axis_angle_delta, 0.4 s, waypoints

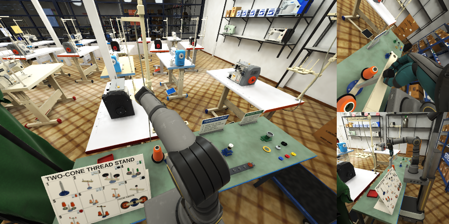R 389 -29 355, 0 0 -100, -18 -98 0, 23, tips 13 20 104, 17 56 106, 3 54 105. Base. Camera 18 127 775, 72 -27 -64, -36 -93 0

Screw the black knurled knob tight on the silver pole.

position: 0.1 0.3 0.1; rotation: 0.02 0.00 -1.00 18.3; gripper: 0.7; thumb: 0.1 1.5 -0.4; index: 0.1 -1.3 -0.4; middle: 0.1 -0.8 -0.3
base: 0.0 0.0 0.0
